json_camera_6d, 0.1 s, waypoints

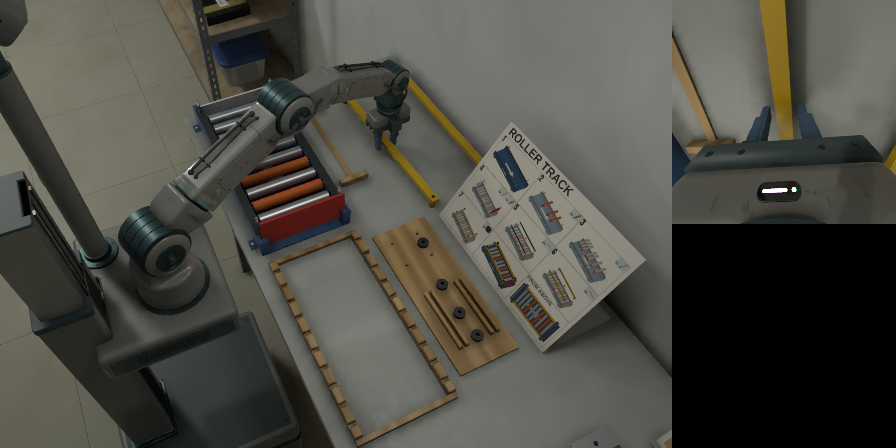R 138 -226 1615, 0 61 79, 88 -38 29, 37. Base. Camera 1967, 0 -61 -79
{"arm": {"position": [0.138, -0.226, 1.615], "rotation": [-0.476, -0.696, 0.537, 0.879, -0.376, 0.293], "gripper": 0.037}, "base": [0.000, 0.000, 0.000]}

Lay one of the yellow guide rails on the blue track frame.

{"arm": {"position": [0.137, -0.227, 1.613], "rotation": [-0.476, -0.697, 0.537, 0.880, -0.379, 0.288], "gripper": 0.037}, "base": [0.000, 0.000, 0.000]}
